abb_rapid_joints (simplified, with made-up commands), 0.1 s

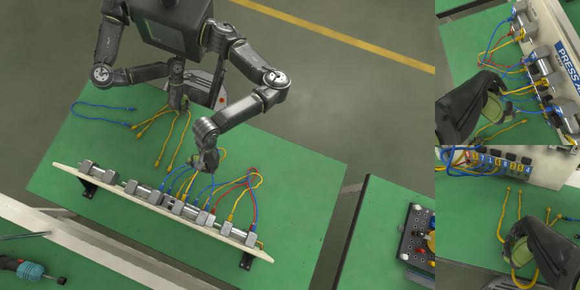R joints 81 -7 -111 123 -149 96 -29, 281 145 866, 5 42 -90, 99 -12 -1, 0, tips 18 36 107, 19 50 109, 7 46 62, -11 43 55, -23 42 51. L joints 122 57 -103 90 -87 92 -45, 539 330 1127, 39 -51 -76, 1 -83 56, 14, tips 17 -26 107, 18 -68 107, 7 -44 74, -10 -40 66, -21 -39 59. Torso joints 400. Base. Camera 653 462 2110, -22 -9 -97, -39 92 0
T_ROB_R: MoveAbsJ [80.7,-7.2,-110.9,122.6,-149.0,95.6,-28.8], v10, fine, tool0;
T_ROB_R: g_MoveTo 0.0;
T_ROB_R: Set_thumb [18.4,35.7,107.4];
T_ROB_R: Set_index [19.3,49.8,108.6];
T_ROB_R: Set_middle [6.5,45.7,62.0];
T_ROB_R: Set_ring [-10.6,43.3,55.2];
T_ROB_R: Set_little [-22.6,41.6,50.6];
T_ROB_L: MoveAbsJ [121.9,57.4,-102.7,90.2,-86.8,91.9,-45.2], v10, fine, tool0;
T_ROB_L: g_MoveTo 14.3;
T_ROB_L: Set_thumb [17.0,-26.4,106.6];
T_ROB_L: Set_index [17.7,-67.6,107.4];
T_ROB_L: Set_middle [6.6,-43.8,74.1];
T_ROB_L: Set_ring [-9.9,-40.5,65.9];
T_ROB_L: Set_little [-21.2,-39.5,59.1];
Set_torso [399.9];
Set_base [0.0,0.0,0.0];

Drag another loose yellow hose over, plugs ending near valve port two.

T_ROB_R: MoveAbsJ [76.3,-7.1,-110.8,121.9,-152.5,97.5,-30.9], v200, fine, tool0;
T_ROB_R: g_MoveTo 0.1;
T_ROB_R: Set_thumb [19.4,50.1,99.3];
T_ROB_R: Set_index [22.3,36.9,98.6];
T_ROB_R: Set_middle [6.5,45.7,62.2];
T_ROB_R: Set_ring [-10.8,44.2,54.5];
T_ROB_R: Set_little [-22.1,41.5,50.8];
T_ROB_L: MoveAbsJ [122.1,57.2,-102.6,90.0,-86.8,92.0,-45.3], v10, fine, tool0;
T_ROB_L: g_MoveTo 14.4;
T_ROB_L: Set_thumb [17.1,-26.0,106.6];
T_ROB_L: Set_index [17.7,-67.6,107.5];
T_ROB_L: Set_middle [6.6,-43.8,74.2];
T_ROB_L: Set_ring [-10.0,-40.5,65.4];
T_ROB_L: Set_little [-20.9,-39.5,59.1];
Set_torso [398.9];
